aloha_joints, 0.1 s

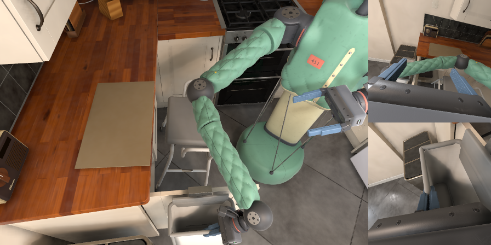R joints 80 14 -92 78 -145 95 113, 975 -2 875, 58 -46 -67, -70 -70 -12, 3. L joints 84 51 -60 138 59 -57 -134, 623 37 1256, 63 -69 -35, -75 -66 -3, 110. Torso joints 631. Camera 1118 21 1731, -44 -38 -81, -65 76 -1
[1.467, 0.897, -1.055, 2.415, 1.027, -0.987, -2.339, 1.00, 1.399, 0.245, -1.612, 1.353, -2.532, 1.652, 1.973, 0.03, 0.631]

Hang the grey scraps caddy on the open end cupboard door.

[1.467, 0.897, -1.055, 2.415, 1.027, -0.987, -2.339, 1.00, 1.395, 0.256, -1.619, 1.373, -2.541, 1.659, 1.982, 0.00, 0.632]
